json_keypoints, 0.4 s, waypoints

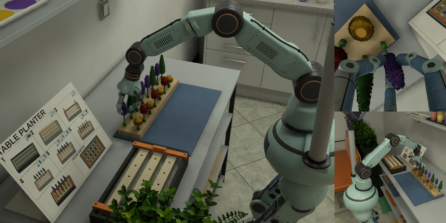R 656 148 125, 23 13 -97, 90 34 26, 19, tips 0 -16 146, 17 10 146, -15 9 146. Base. Camera 80 1215 981, 28 -76 -59, -94 -34 0
{"arm": {"points": [629.0, 133.2, 240.6, 638.8, 141.5, 119.7, 674.1, 154.9, 129.8], "thumb": [0.0, -16.4, 146.2], "index": [16.7, 9.6, 145.8], "middle": [-14.6, 8.6, 146.2]}, "base": [0.0, 0.0, 0.000]}

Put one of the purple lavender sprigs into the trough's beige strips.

{"arm": {"points": [607.4, 182.6, 281.5, 623.3, 193.0, 162.3, 645.5, 201.2, 168.5], "thumb": [0.0, -9.2, 142.9], "index": [6.7, 4.2, 141.3], "middle": [-4.9, 2.8, 141.1]}, "base": [-0.4, -0.2, 0.000]}
